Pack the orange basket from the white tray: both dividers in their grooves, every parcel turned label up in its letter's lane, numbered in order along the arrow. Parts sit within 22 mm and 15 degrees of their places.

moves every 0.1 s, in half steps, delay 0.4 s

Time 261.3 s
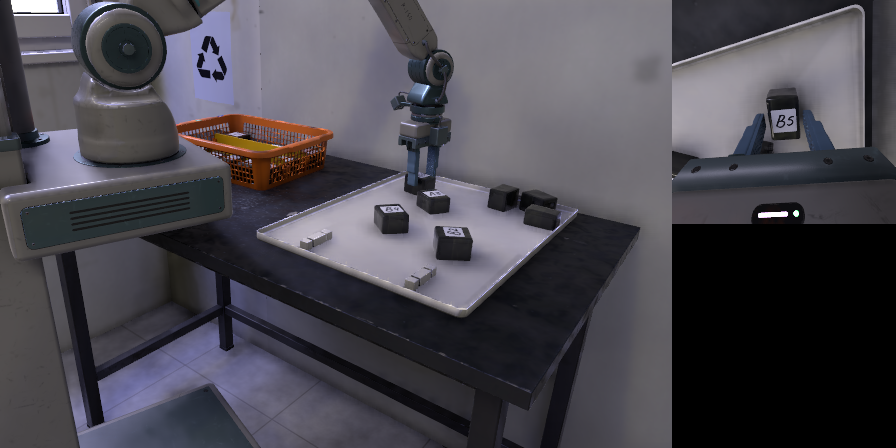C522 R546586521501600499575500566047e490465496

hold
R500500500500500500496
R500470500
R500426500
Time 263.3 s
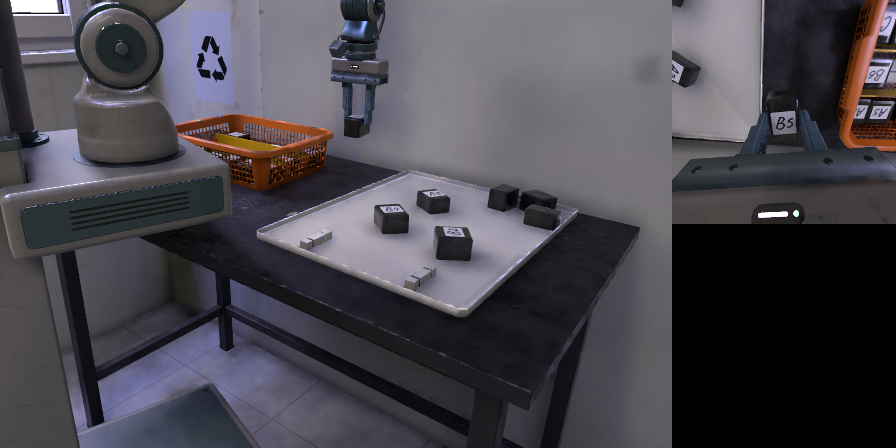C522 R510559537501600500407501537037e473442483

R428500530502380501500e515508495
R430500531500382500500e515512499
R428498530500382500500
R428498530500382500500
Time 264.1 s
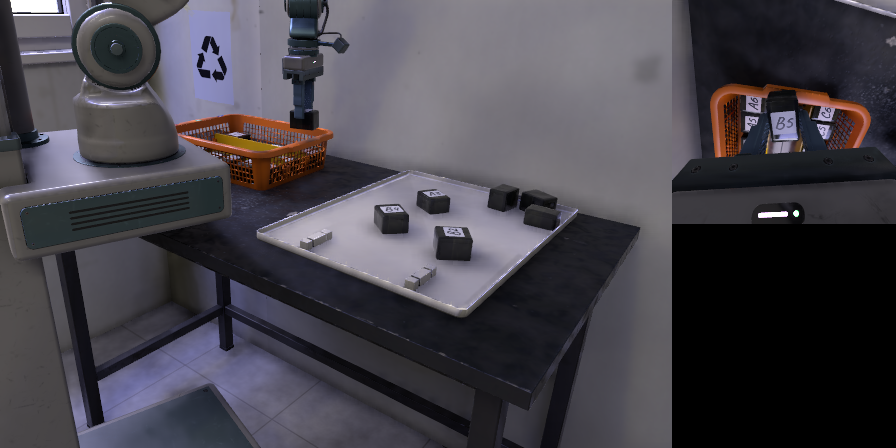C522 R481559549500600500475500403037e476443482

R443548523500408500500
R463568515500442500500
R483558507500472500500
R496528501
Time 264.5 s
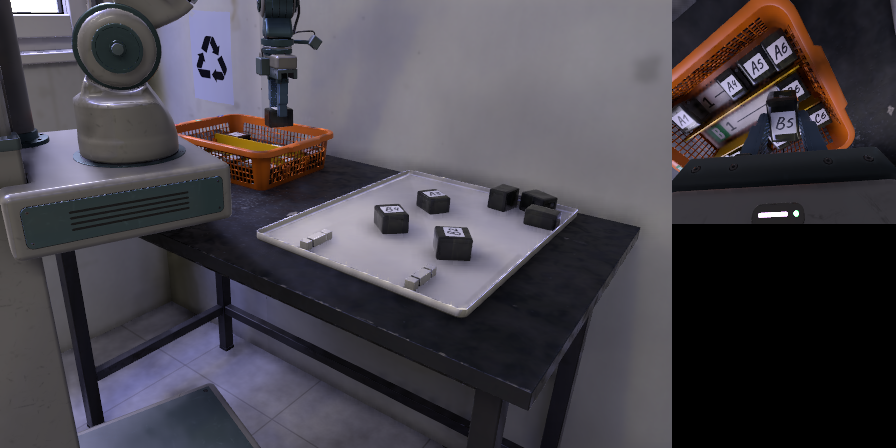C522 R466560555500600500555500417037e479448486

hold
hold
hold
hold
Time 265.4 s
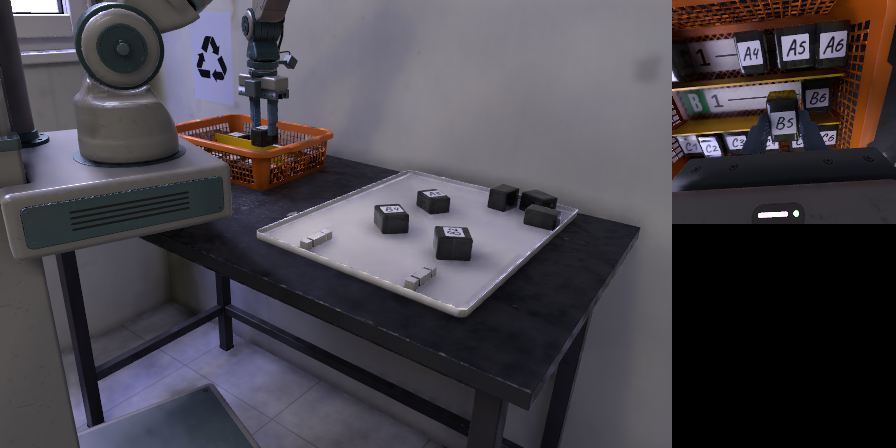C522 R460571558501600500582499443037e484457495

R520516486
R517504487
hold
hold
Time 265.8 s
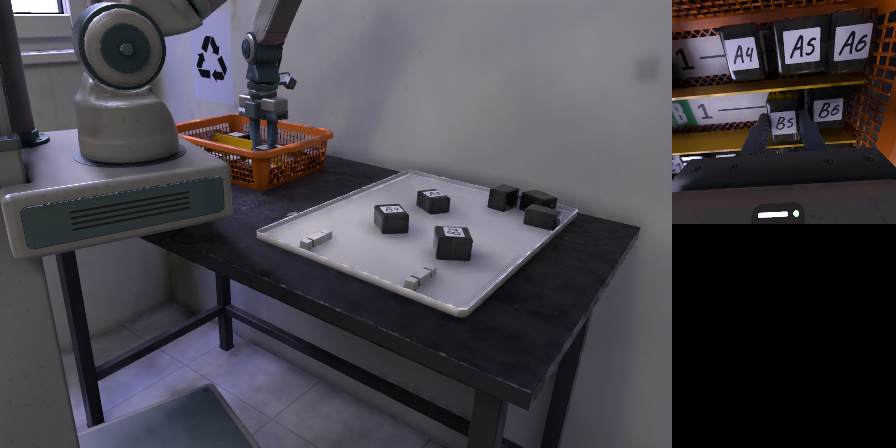C522 R460584558501600500582499443037e486464501

hold
R500498500500500500510
R500498500500500500503
R500476500
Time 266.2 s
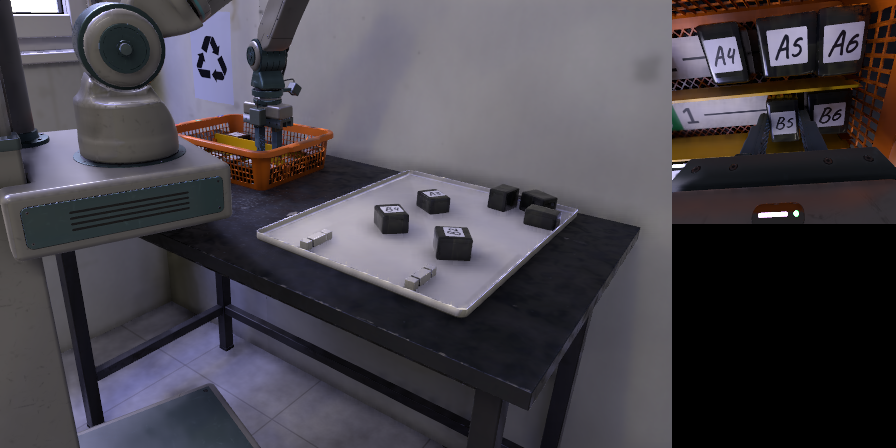C522 R462586556501600500582499443037e487465500

R500436500
R501394498
R504372495500504500500
R519380475500520500500
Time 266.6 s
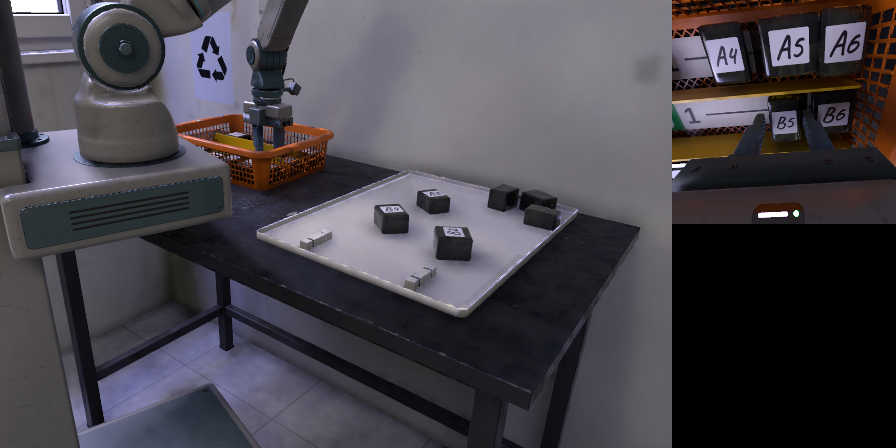C522 R462586556501600500582499443042e487465500

R543408443500544500500
R564450412500566500500e474442404
R578494398500580500500
R582522393499586502500
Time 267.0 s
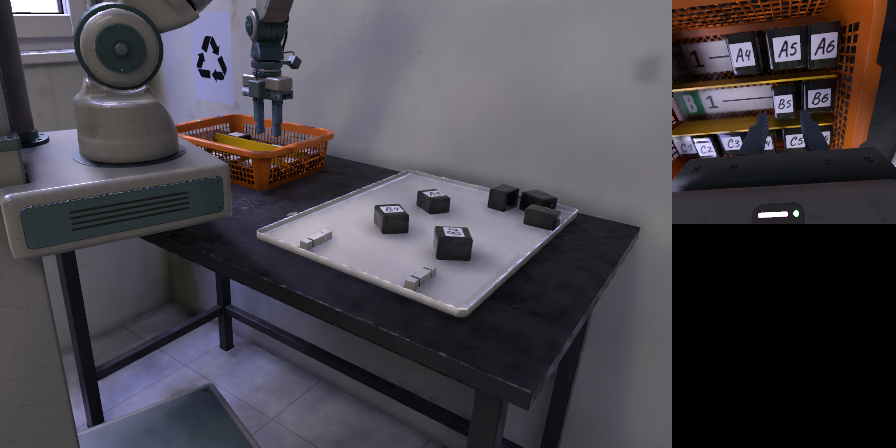C522 R463568556501600500582499442040e484454491

R582532391499586502500
R582532391498586499500
R585532390498586499500
R582532391498586499500
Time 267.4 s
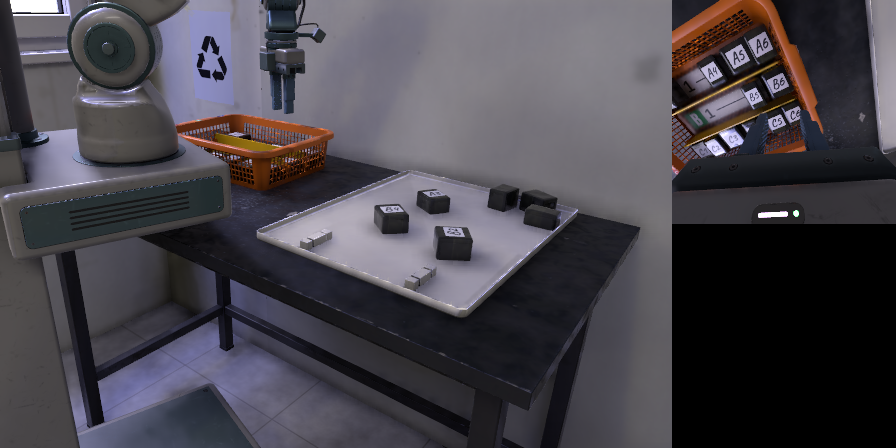C522 R474556541501600500552500414040e478442473

R582530391500586500500
R582532391501584498500
R584532392500586500500
R584532392498586499500
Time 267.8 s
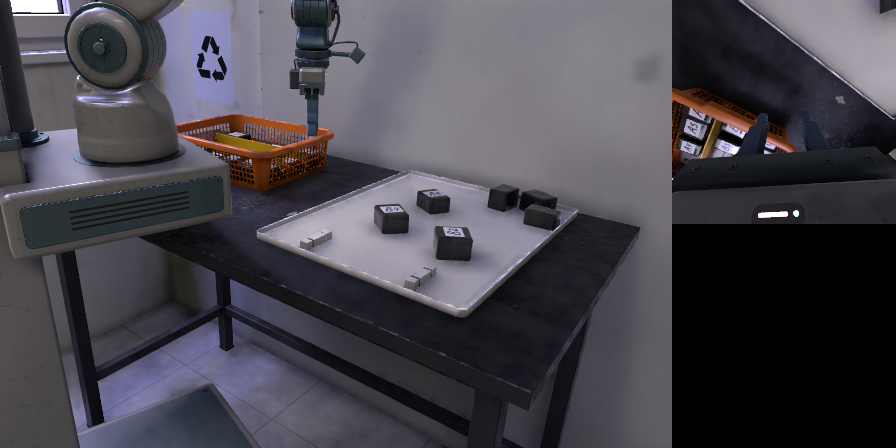C522 R491562519501600499493500400040e476439462

R582530391498586499500
R575528401499578497500
R564524414500566500500
R546518442500546500500
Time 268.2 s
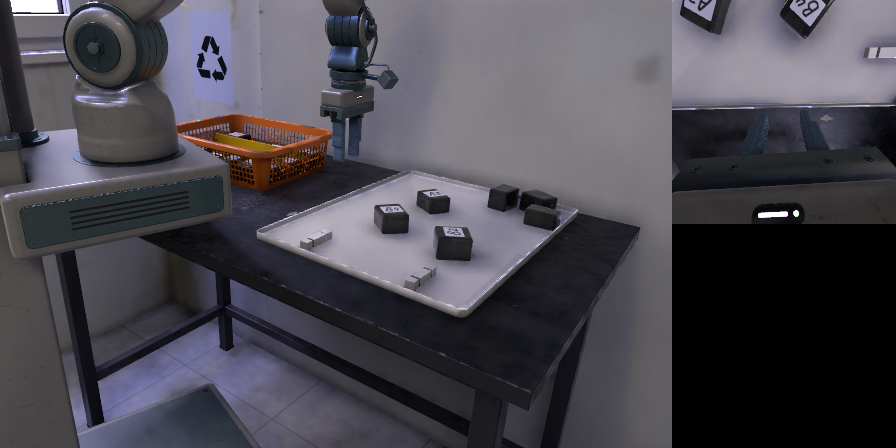C522 R508569497500600500437500423040e478440454

R521508471
hold
R499498502
hold
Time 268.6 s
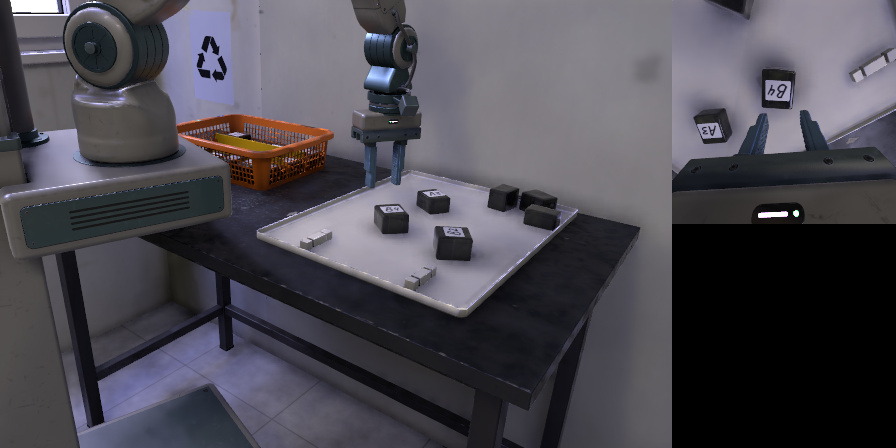C522 R523575476500600499405500468040e483444448

R500500500500500500519
hold
hold
hold
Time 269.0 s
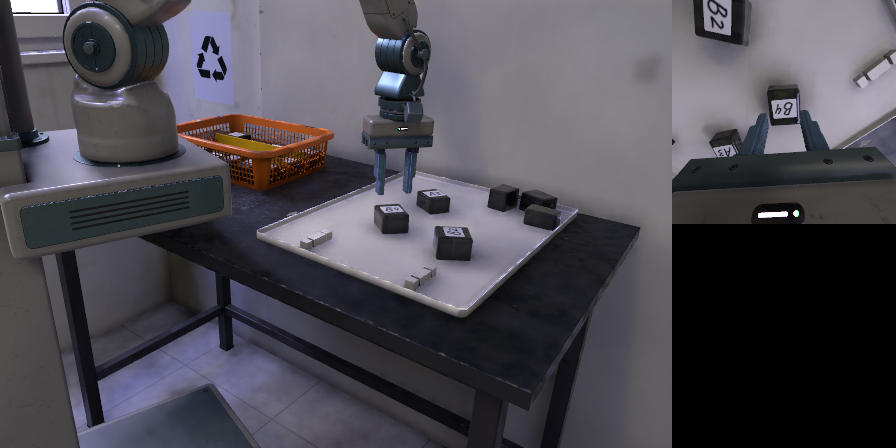C522 R526576473500600499403500477040e484445446

R499514502
R499540504
R499556502
R500552500
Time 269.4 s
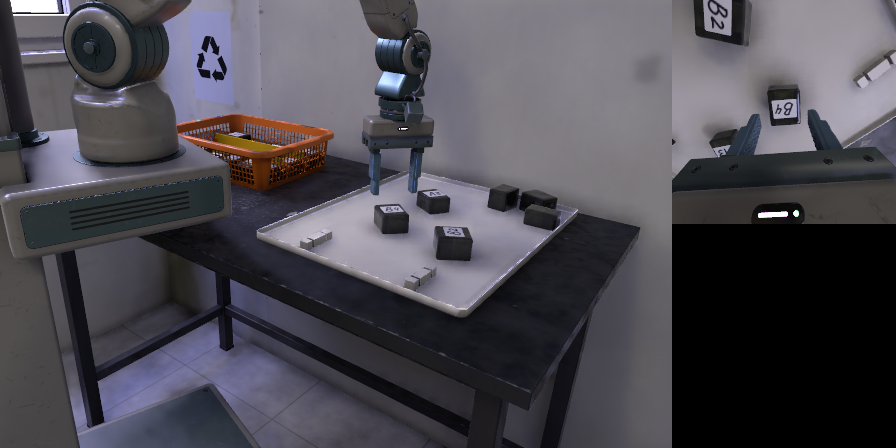C522 R526576473500600499403500477059e484445446

R498534499
R498516499
R500504500
hold
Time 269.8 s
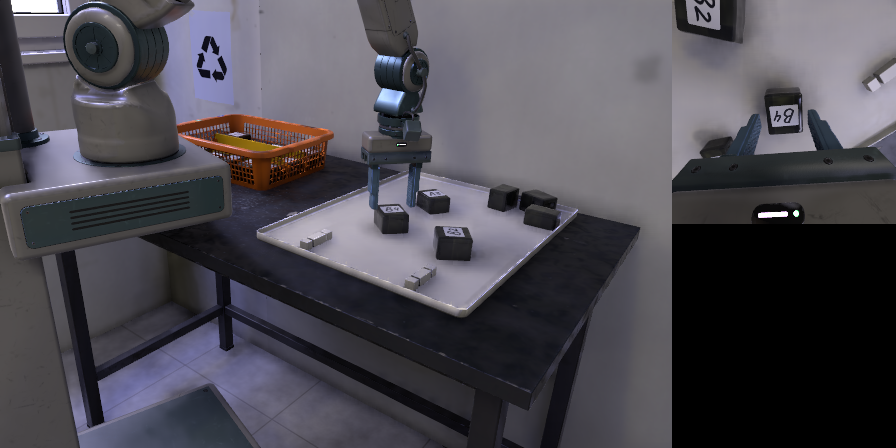C522 R526584473500600499403500477059e488449448

hold
R500500500500500500487
hold
hold
hold
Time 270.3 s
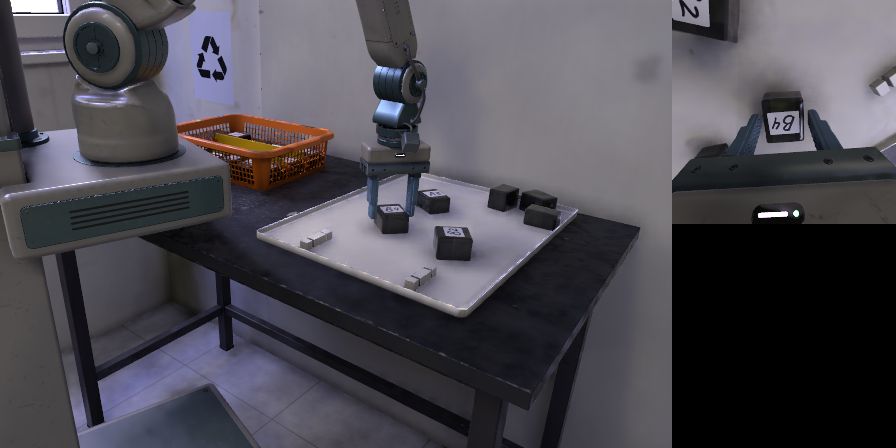C522 R526587473500600499403500477059e491452450

R500476500e486486487
R500434500500500500496e460462475
R494396506500502500500
R482378521500506500500
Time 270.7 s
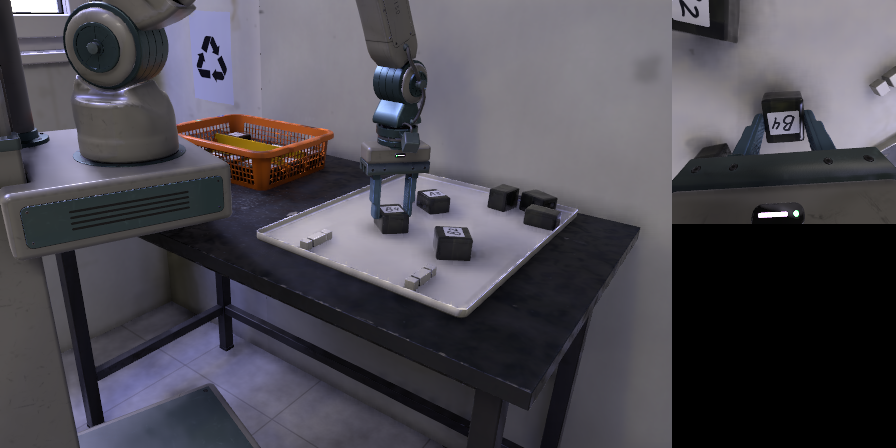C522 R526587473500600499403500477049e491452450

R463394546500512500500
R440426574500520500500
R422460598499524502500
R416484608499526502500
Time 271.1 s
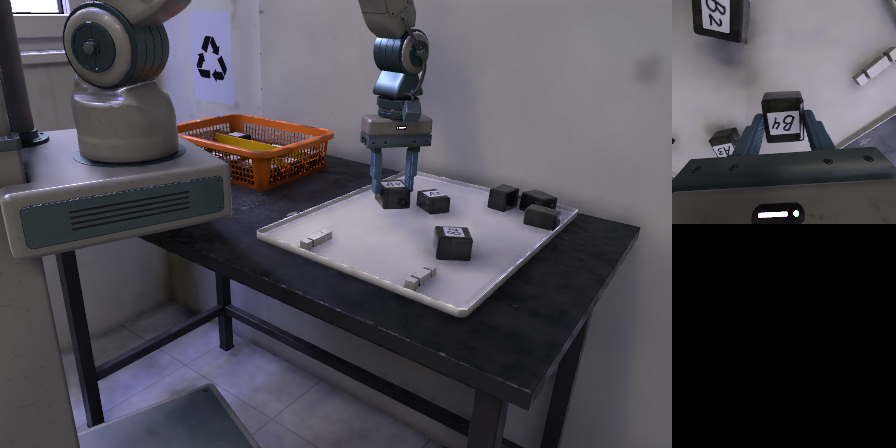C522 R525572474501600499402500478049e483445446

R414498608502528501500
R414502608502528501500
R412500607502528501500
R413500610500528500500
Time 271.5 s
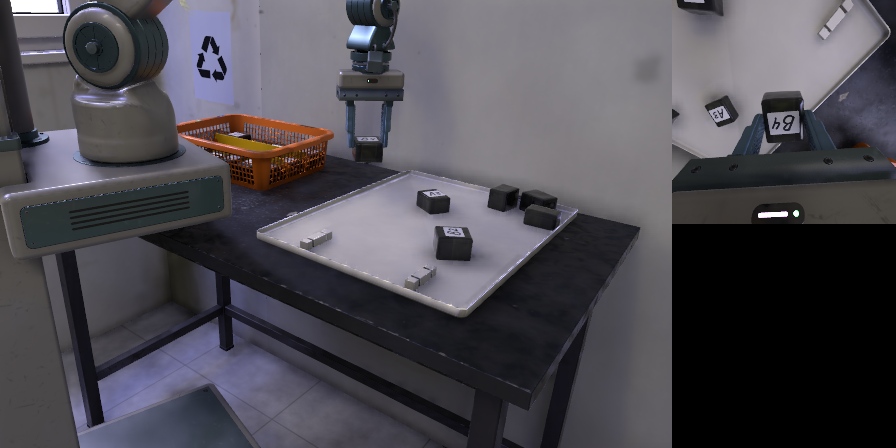C522 R512559490501600499400500492049e469434453

R412500607500528500500
R414500608502528501500e483506560
R414500608502530501500
R414500608502530501500
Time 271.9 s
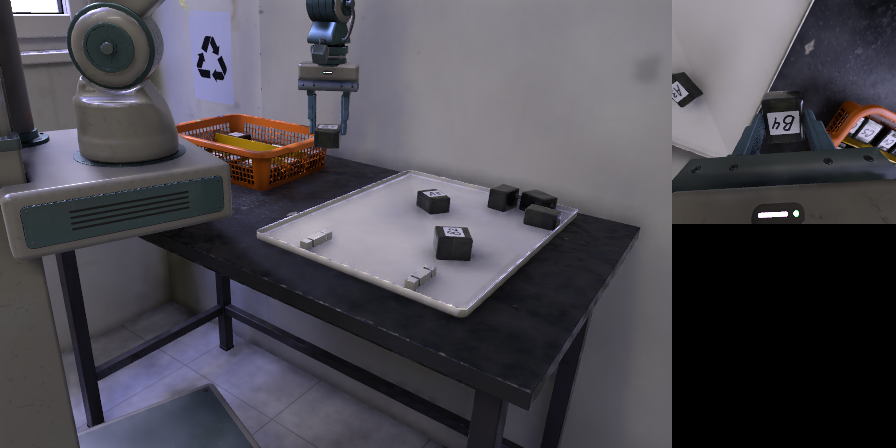C522 R494559512501600499401501512049e463431467

R413500610500528500500
R413500610500528500500
R414510606501528503500
R418524603502528501500
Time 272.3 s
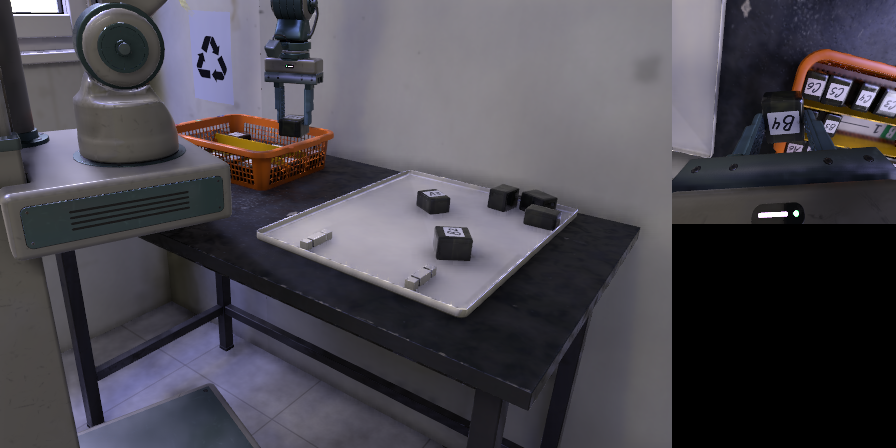C522 R477559534501600499405501532049e458432480

R433546583502522501500
R459568551500512500500
R484564522502506501500
R496534505
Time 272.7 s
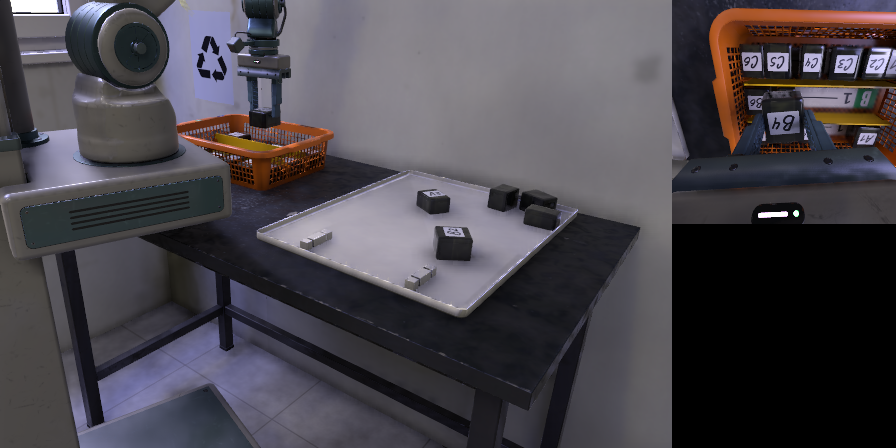C522 R459560556501600499413501550049e453436495

hold
R501498498
hold
hold
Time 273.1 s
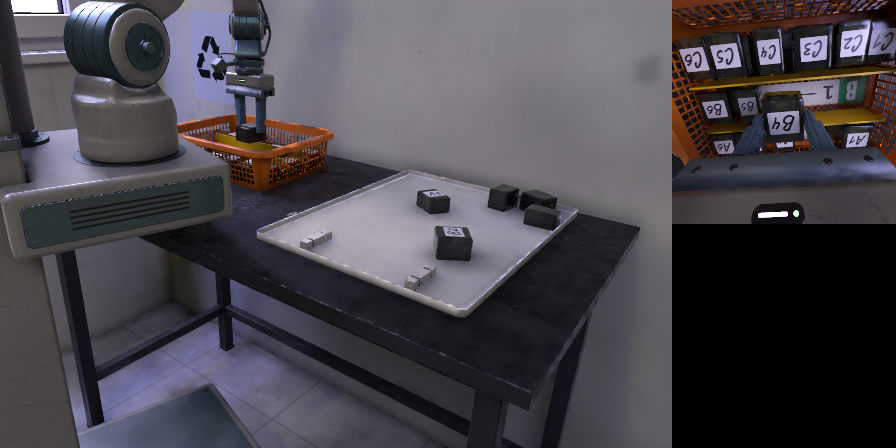C522 R451572565500600500418501557049e451444510

R501532498
R501566498
R501576498e515544543
R503556499
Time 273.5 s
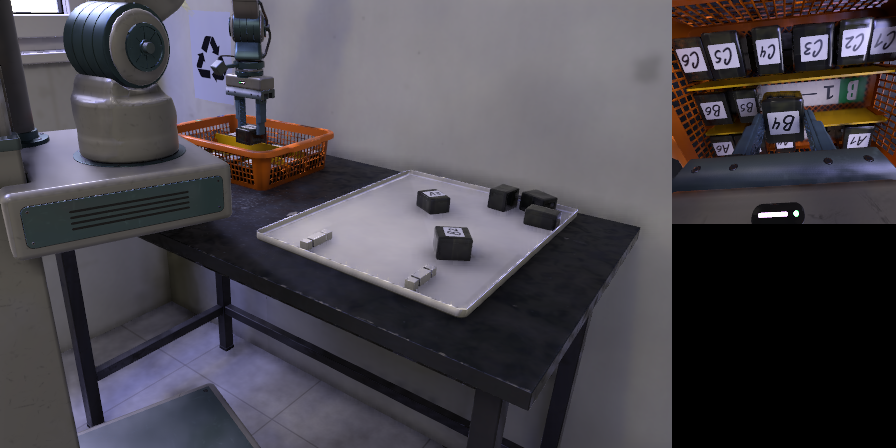C522 R451572565501600500418500557049e451445511

R510532491500500500500
R517514487
R514504490
hold
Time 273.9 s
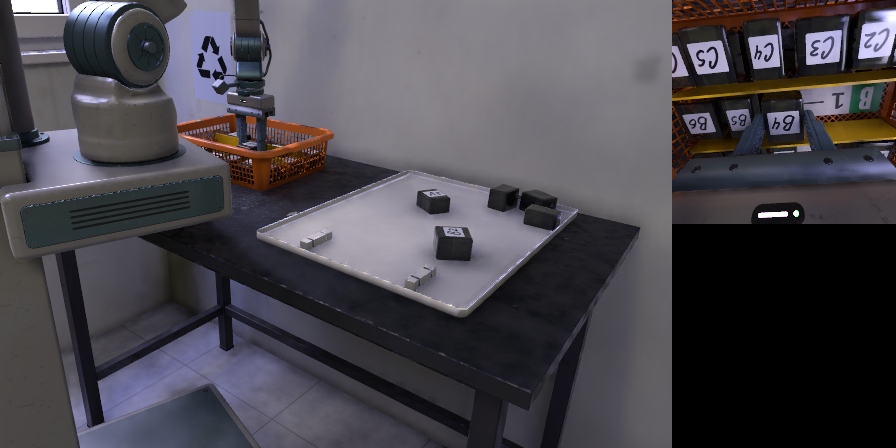C522 R451584565500600500418501557049e452450517

hold
hold
R500498500500500500510
R500498500500500500503
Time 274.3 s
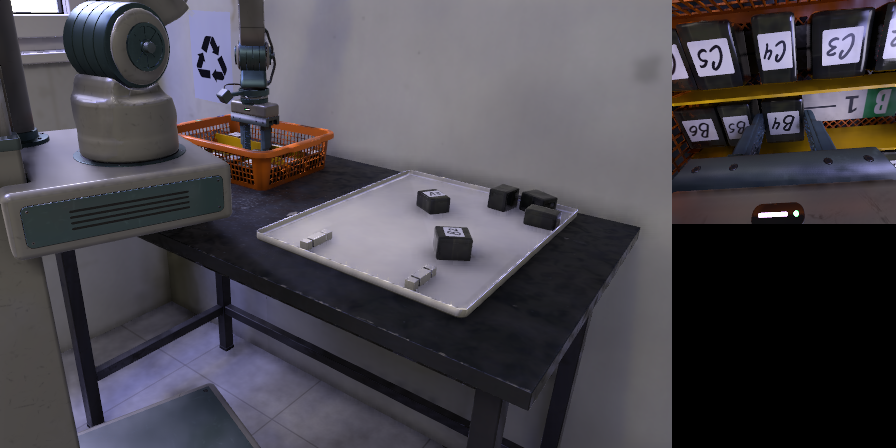C522 R454587563500600500418500557049e455453519

R500478500
R500438500
R510402497500498500500
R523382493497494501500
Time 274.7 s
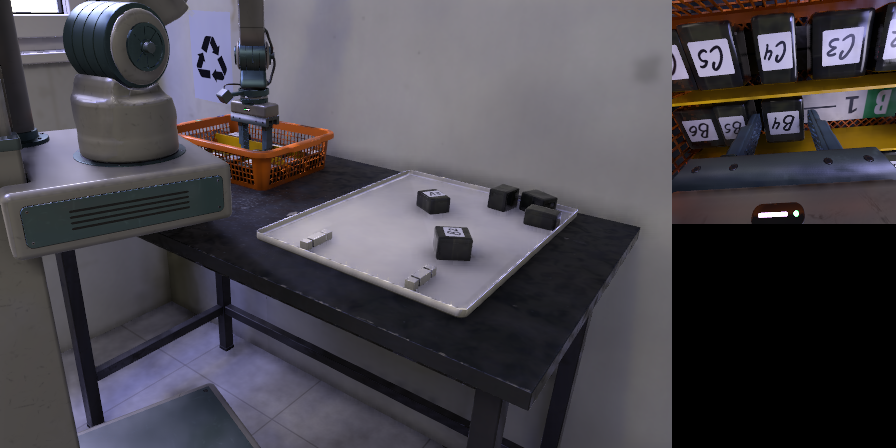C522 R454587563500600500418501557055e454453519

R553398487492486504500
R589430480487476508500
R617468473484470509500
R629494471482466509500
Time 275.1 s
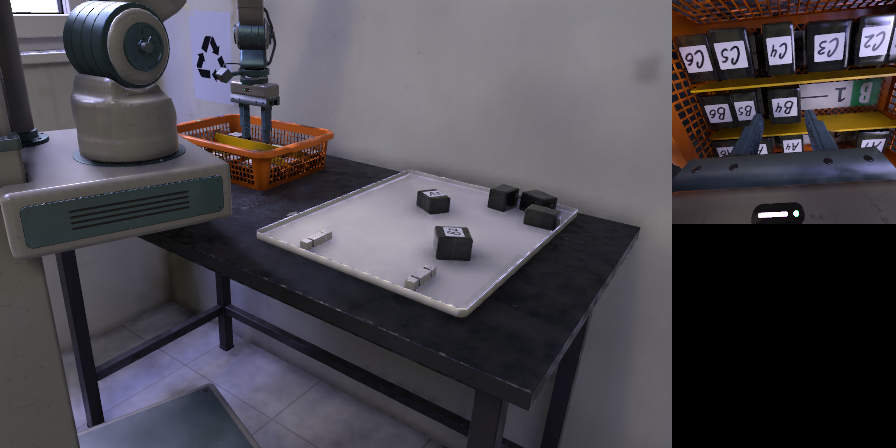C522 R455573563501600500417501556052e454446512

R631508465480466508500
R628512460481464506500
R624514448479464505500
R615512436478462503500
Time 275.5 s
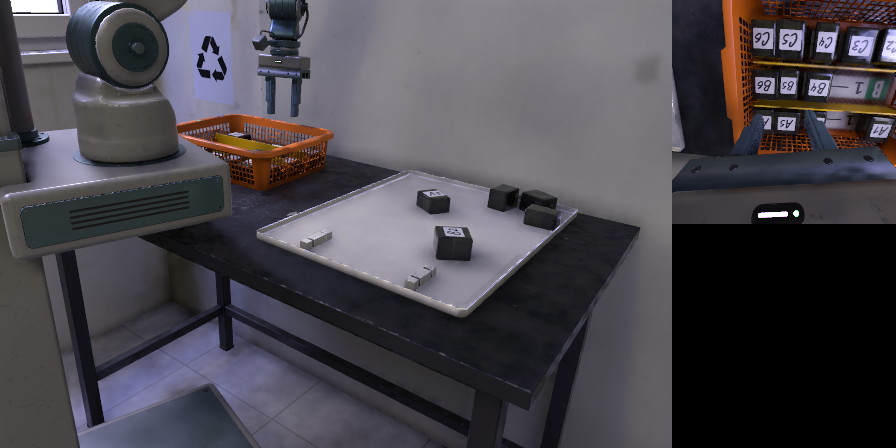C522 R474560559497599490409501541052e461442501

R609512424478460503500
R602512415477458500500e536524481
R596514406477458498500e533518480
R594512406476460496500e526514481
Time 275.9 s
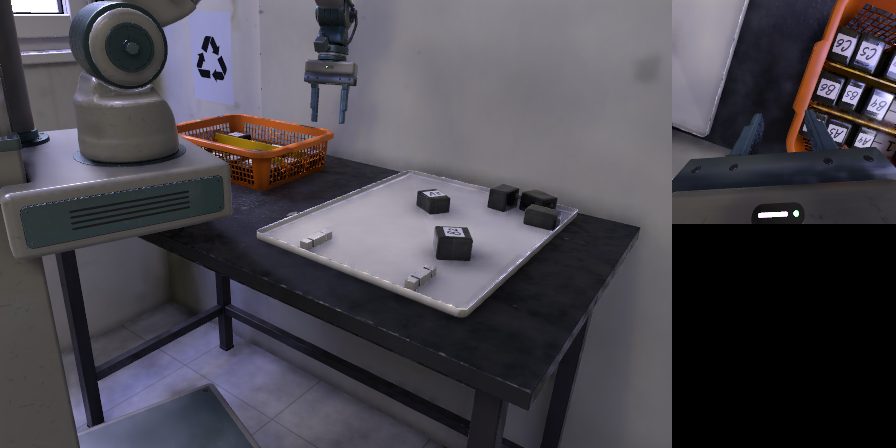C522 R499562550496597475401500517052e475451500

R597512409477460494500
R603512417477460494500
R612512429479462493500
R618510441482464492500
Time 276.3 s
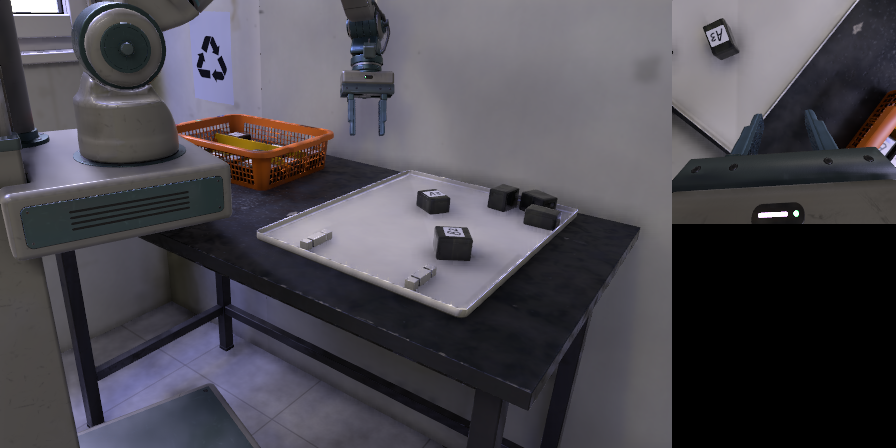C522 R520565532505591460401500488052e483457496

R624510454482466490500
R628510462484466490500
R630512467485468488500
R630512467487468489500
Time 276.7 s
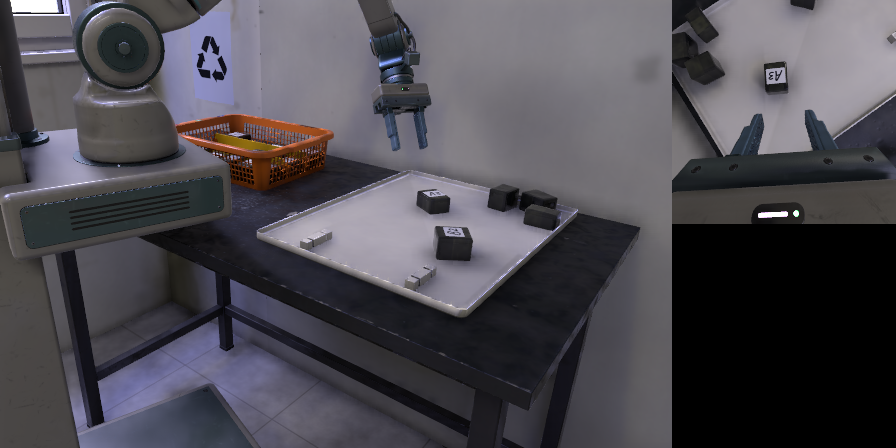C522 R542567516521584450408500461052e488460494

R615518472487472489500e532552492
R595528478491476490500
R562528488494484492500
R529514497
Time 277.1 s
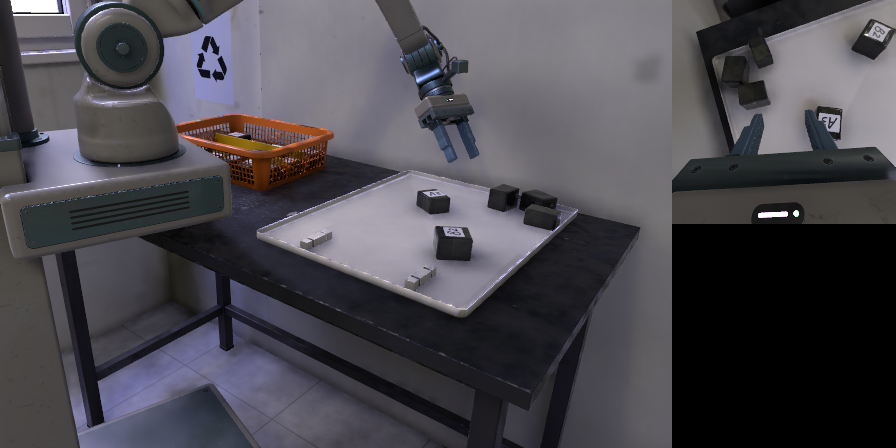C522 R568569508538576447419500442052e494469493

R508502503
hold
hold
R499502502500500500513
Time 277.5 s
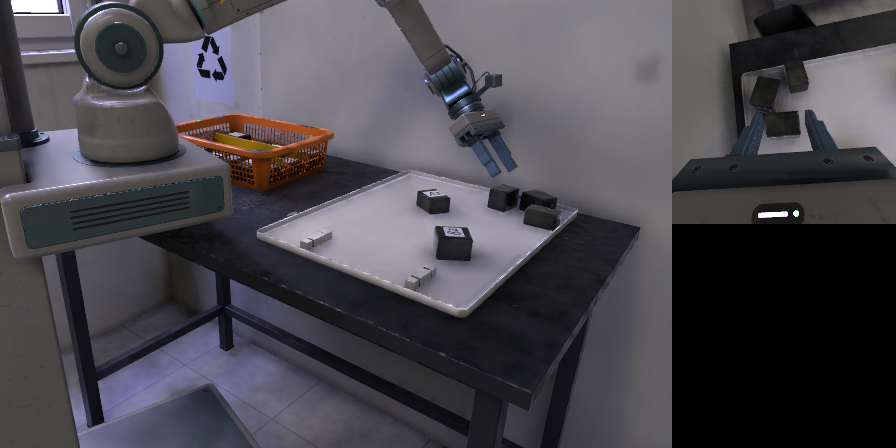C522 R585574504549570448428499431052e500479492

hold
hold
hold
R500516500
R500546500
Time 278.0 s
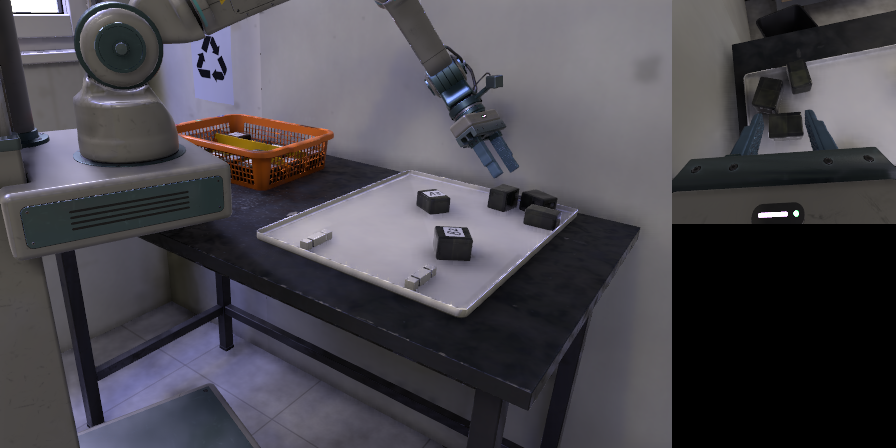C522 R585574504550570449428500430056e500479493

R500564500502500501500
R500562500
R501542498
hold
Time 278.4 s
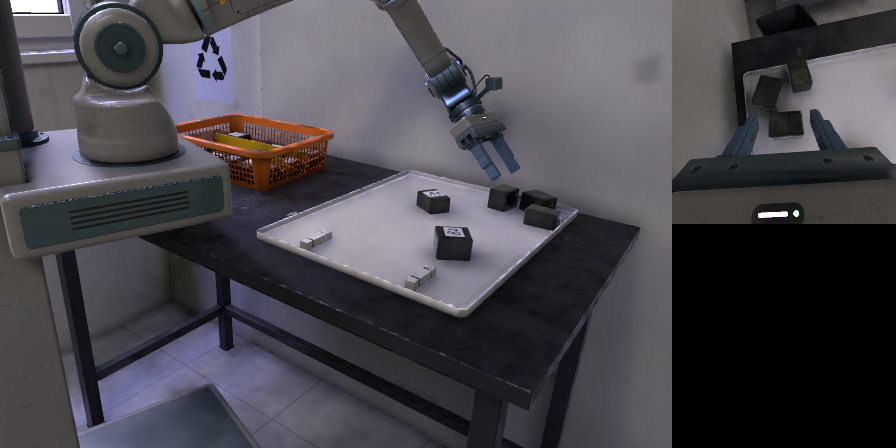C522 R585576504550570449428500430065e500480493

hold
hold
hold
R499500502500500500484
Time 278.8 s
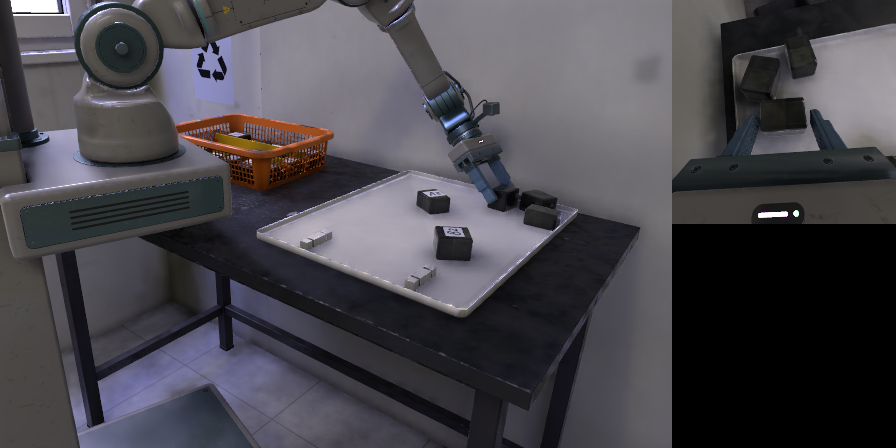C522 R585587504549570449428500430065e503488495

hold
R500500500
hold
R498486499508500507500
R495460502521500520495
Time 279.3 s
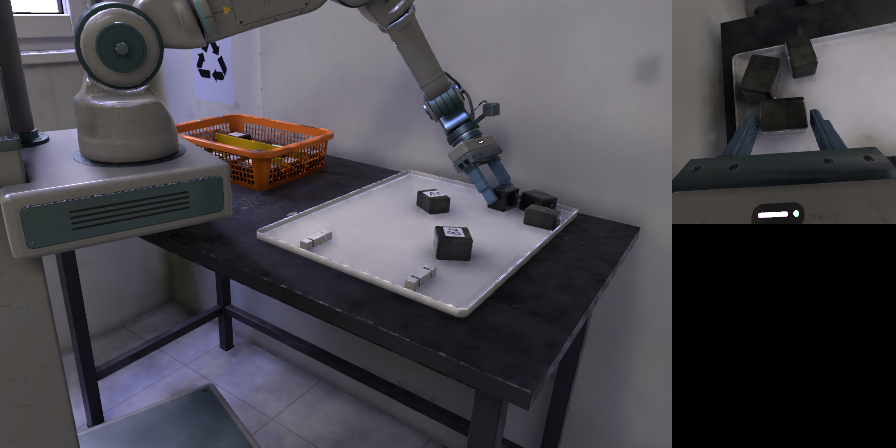C522 R585587504550570449428500430063e503488495

R478438509540500537500
R448434527557500556500
R421446544570500567500e518464358
R402460557576500573500
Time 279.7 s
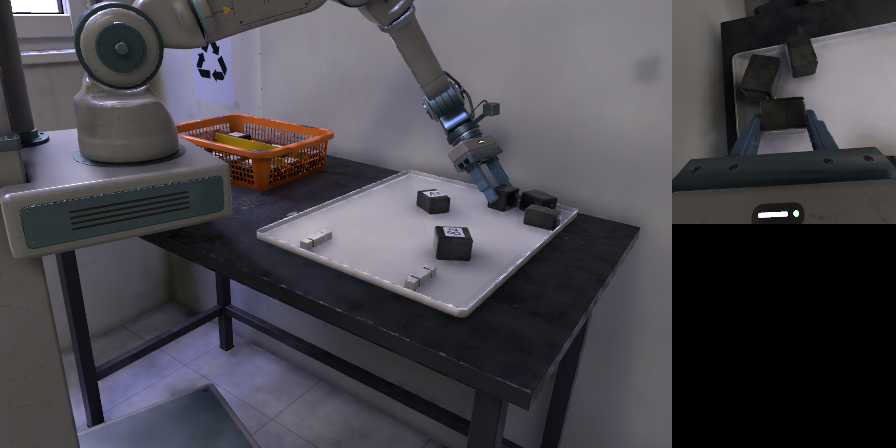C522 R585587504548572450428500430053e503487494

R392476560578500574500
R392484562578500574500
R410514551571498569500
R442562533562498560500
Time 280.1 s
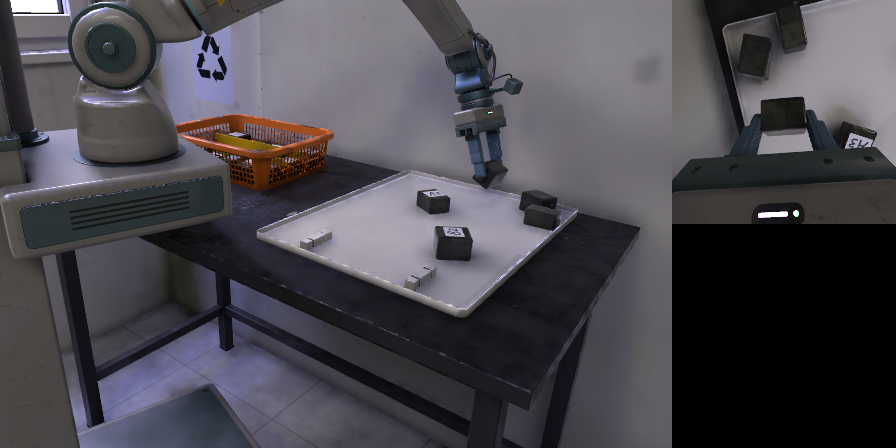C522 R576575509519596480428500430052e505476473

R471588517547500546500
R487578506530502529500
R495546502514500513500
R498520499505500504500
